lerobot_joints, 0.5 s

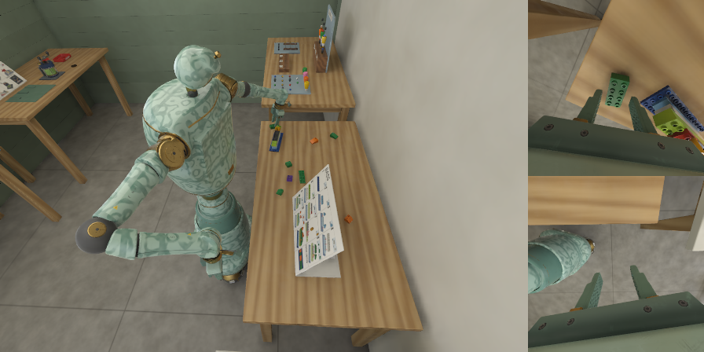R joints 37 95 -62 126 -126 74 166, 283 -432 178, 0 -1 -100, 48 -88 1, 50. L joints -18 58 19 58 98 -100 29, 160 669 39, -19 -15 -97, 61 -79 0, 48. Torso joints 392. Base. Camera 582 -706 1087, -24 62 -74, 95 32 -3
{"right_j1.pos": 36.6, "right_j2.pos": 95.5, "right_j3.pos": -62.3, "right_j4.pos": 125.9, "right_j5.pos": -126.0, "right_j6.pos": 74.2, "right_j7.pos": 166.4, "right_grip.pos": 45, "left_j1.pos": -17.8, "left_j2.pos": 57.7, "left_j3.pos": 18.5, "left_j4.pos": 57.5, "left_j5.pos": 98.0, "left_j6.pos": -99.9, "left_j7.pos": 28.7, "left_grip.pos": 44, "t1.pos": 392.4, "forward.pos": 0.0, "left.pos": 0.0, "turn_left.pos": 0.0}

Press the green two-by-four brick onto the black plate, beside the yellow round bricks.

{"right_j1.pos": 36.6, "right_j2.pos": 95.4, "right_j3.pos": -62.2, "right_j4.pos": 125.9, "right_j5.pos": -126.1, "right_j6.pos": 74.4, "right_j7.pos": 166.4, "right_grip.pos": 45, "left_j1.pos": -14.0, "left_j2.pos": 56.3, "left_j3.pos": 16.0, "left_j4.pos": 53.6, "left_j5.pos": 95.3, "left_j6.pos": -97.7, "left_j7.pos": 26.2, "left_grip.pos": 11, "t1.pos": 392.4, "forward.pos": -0.1, "left.pos": 0.0, "turn_left.pos": 0.0}
